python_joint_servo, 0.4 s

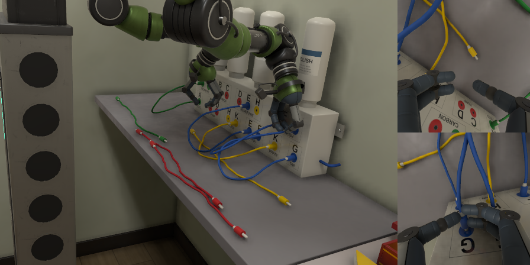R joints -26 6 80 -37 -103 -57, 478 -112 114, 12 -1 -99, 13 99 1, 5, tips 0 -13 129, 12 5 131, -12 12 131. L joints -10 -4 89 -29 -107 -47, 410 219 93, 11 0 -99, -58 82 -7, 26, tips 0 22 129, 12 -21 130, -12 -21 131. Torso joints 821. Base. Camera -192 -847 436, 46 82 -34, 88 -46 9
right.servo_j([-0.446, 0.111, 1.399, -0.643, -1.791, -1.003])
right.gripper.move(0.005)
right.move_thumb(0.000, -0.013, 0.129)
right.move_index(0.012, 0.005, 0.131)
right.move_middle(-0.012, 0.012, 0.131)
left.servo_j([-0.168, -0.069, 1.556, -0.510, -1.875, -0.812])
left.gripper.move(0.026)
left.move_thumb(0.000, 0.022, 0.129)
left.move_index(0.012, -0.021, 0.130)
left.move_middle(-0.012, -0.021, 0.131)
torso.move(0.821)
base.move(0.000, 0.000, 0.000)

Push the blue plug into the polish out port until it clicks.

right.servo_j([-0.446, 0.112, 1.398, -0.643, -1.791, -1.003])
right.gripper.move(0.000)
right.move_thumb(0.000, -0.007, 0.126)
right.move_index(0.012, 0.000, 0.128)
right.move_middle(-0.012, 0.008, 0.129)
left.gripper.move(0.027)
left.move_thumb(0.000, 0.023, 0.129)
